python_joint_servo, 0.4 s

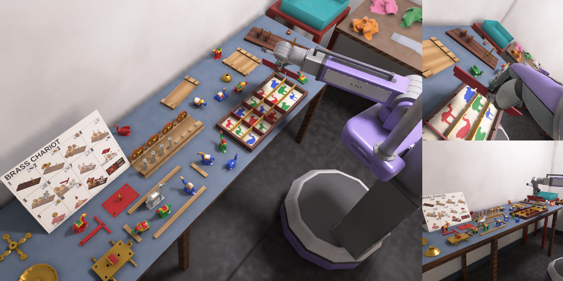R joints -30 89 49 -39 -92 95, 577 167 179, 3 -2 -100, 42 -91 3, 0, tips 15 42 121, 23 55 121, 7 55 122, -8 29 71, -16 30 62. Torso joints 682. Base. Camera -293 1215 1405, 46 -35 -82, -55 -84 5
arm.servo_j([-0.521, 1.561, 0.049, -0.676, -1.598, 1.659])
arm.gripper.move(0.000)
arm.move_thumb(0.015, 0.042, 0.121)
arm.move_index(0.023, 0.055, 0.121)
arm.move_middle(0.007, 0.055, 0.122)
arm.move_ring(-0.008, 0.029, 0.071)
arm.move_little(-0.016, 0.030, 0.062)
torso.move(0.682)
base.move(0.000, 0.000, 0.000)

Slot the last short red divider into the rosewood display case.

arm.servo_j([-0.548, 1.435, 0.045, -0.657, -1.626, 1.864])
arm.move_thumb(0.018, 0.060, 0.112)
arm.move_index(0.022, 0.047, 0.118)
arm.move_middle(0.006, 0.046, 0.117)
arm.move_ring(-0.008, 0.028, 0.069)
arm.move_little(-0.015, 0.030, 0.064)
